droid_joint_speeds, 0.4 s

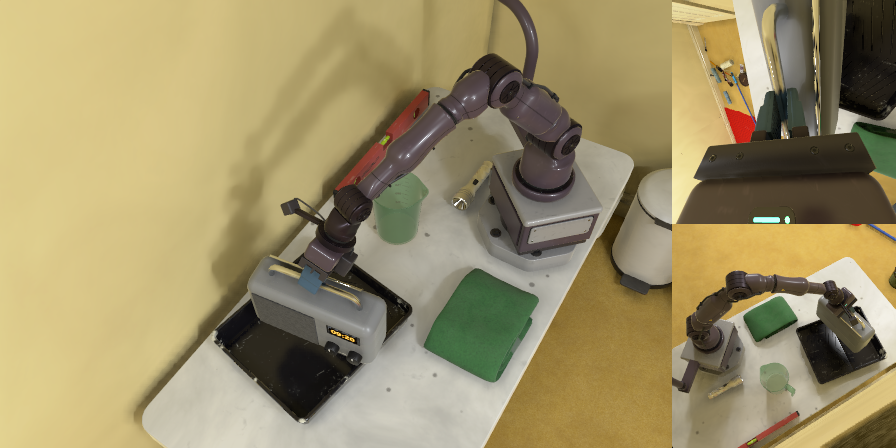R joints -23 35 0 80 -7 35 67, 528 213 1025, 49 13 -86, -52 -75 -41, 12. Camera 522 831 1944, -5 -62 -78, -98 18 -8

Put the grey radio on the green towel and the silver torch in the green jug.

[0.40, -0.49, 0.51, 0.76, 0.27, -0.25, -0.84, 1.00]
